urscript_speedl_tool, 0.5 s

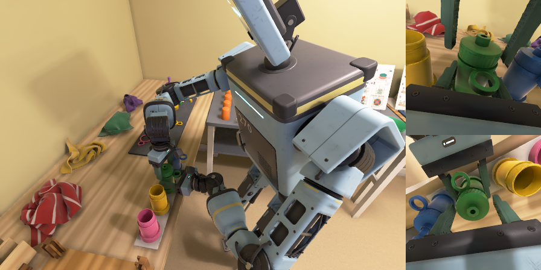R -145 597 544, 0 100 -1, -39 0 -92, 74. L -145 646 545, -93 17 31, 32 1 95, 57. Base. Camera 718, 0 61 79, 100 -1 0

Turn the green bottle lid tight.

speedl(in_tool([-0.001, 0.000, 0.000, 0.00, 0.00, -2.03]), a=5) # right
rq_move(84) # right
speedl(in_tool([0.000, 0.000, 0.000, 0.00, 0.00, 0.00]), a=5) # left
rq_move(145) # left
set_base([0.000, 0.000, 0.000])
